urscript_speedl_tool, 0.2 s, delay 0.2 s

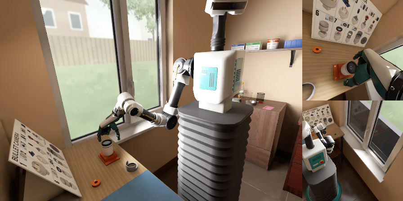R -237 392 663, 0 100 1, -100 0 -10, 55, tips 14 -1 125, 15 94 126, 7 44 74, -10 40 66, -22 39 60. Base. Camera 520, -1 28 96, 100 5 0

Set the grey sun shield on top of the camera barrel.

speedl(in_tool([0.061, -0.064, -0.003, 0.00, 0.00, -0.74]), a=5)
rq_move(108)
set_thumb([0.000, 0.000, 0.000])
set_index([0.000, 0.000, 0.000])
set_middle([0.000, 0.000, 0.000])
set_ring([0.000, 0.000, 0.000])
set_little([0.000, 0.000, 0.000])
set_base([0.000, 0.000, 0.00])
